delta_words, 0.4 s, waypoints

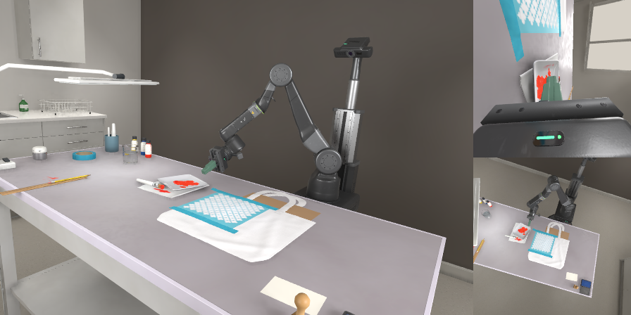R -109 382 1316, -55 40 -73, -25 -91 -32, 0. Camera 450, 2 23 97, 100 -7 0

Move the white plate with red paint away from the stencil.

R right 1 down 8 away 46 tipaway 9 cw 12 tipright 8 open 18
